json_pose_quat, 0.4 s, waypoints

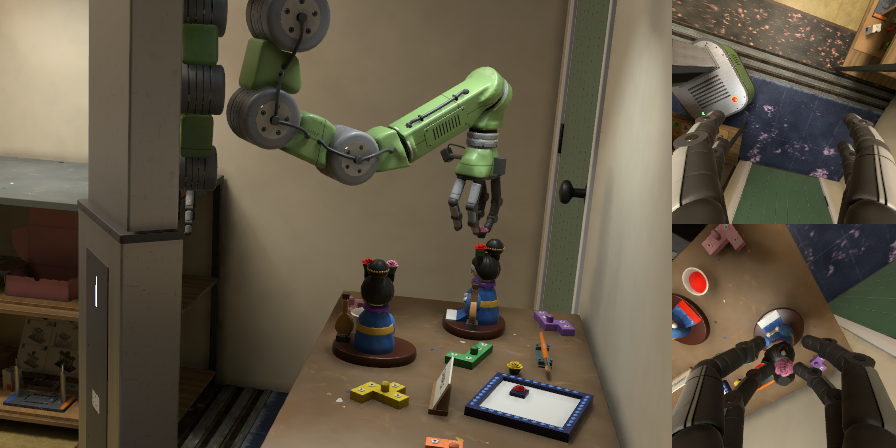R 499 -246 1001, 0 0 -100, 95 30 0, 39, tips 18 -27 147, 18 28 147, -18 18 149, -18 -19 149. L 173 459 861, 0 0 -100, 42 91 0, 126, tips 18 74 147, 18 -74 147, -18 -74 147, -18 74 147. Base. Camera -588 -1533 1385, 50 83 -23, 86 -50 6
{"right": {"position": [0.499, -0.246, 1.001], "rotation": [0.001, 0.591, 0.806, -0.002], "gripper": 0.039, "thumb": [0.018, -0.027, 0.147], "index": [0.018, 0.028, 0.147], "middle": [-0.018, 0.018, 0.149], "ring": [-0.018, -0.019, 0.149]}, "left": {"position": [0.173, 0.459, 0.861], "rotation": [0.001, -0.215, -0.977, -0.001], "gripper": 0.126, "thumb": [0.018, 0.074, 0.147], "index": [0.018, -0.074, 0.147], "middle": [-0.018, -0.074, 0.147], "ring": [-0.018, 0.074, 0.147]}, "base": [0.000, 0.000, 0.000]}

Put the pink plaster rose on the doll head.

{"right": {"position": [0.498, -0.245, 0.986], "rotation": [0.007, 0.582, 0.813, 0.002], "index": [0.018, 0.028, 0.146], "middle": [-0.018, 0.010, 0.147], "ring": [-0.018, -0.012, 0.147]}}
